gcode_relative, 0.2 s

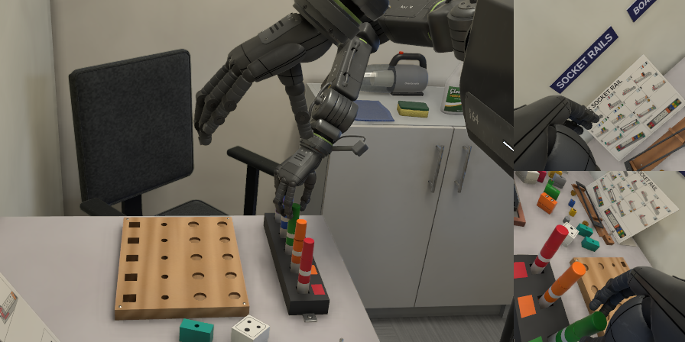R 366 -206 129, 0 0 -100, 82 57 0, 28, tips 12 19 104, 20 60 105, 5 60 106, -8 33 55, -18 32 49. L 529 265 486, 0 0 -100, -100 0 0, 81, tips 13 10 103, 18 -89 104, 3 -90 105, -11 -90 102, -24 -88 86. Base. Camera 621 836 720, -15 -89 -43, -99 13 7

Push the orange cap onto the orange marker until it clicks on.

T1 G91 G1 X0.0 Y0.1 Z2.2 A0.0 B0.0 C0.0 S27.9
